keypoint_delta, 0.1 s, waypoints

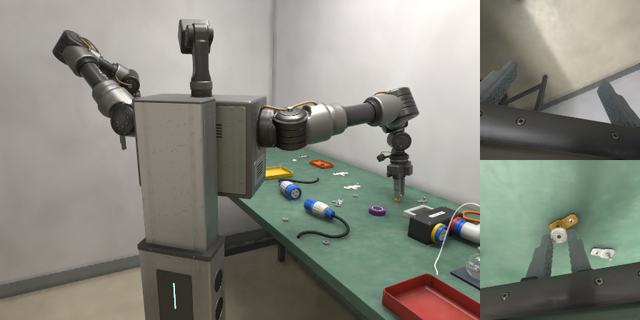R 622 487 1264, 9 99 -10, 74 0 67, 21. L -450 343 1442, 0 100 0, -95 0 30, 110. Base. Camera 522, 0 27 96, 100 0 0

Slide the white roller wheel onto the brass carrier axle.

R499502499517500513485500485 L500500499 B500500501
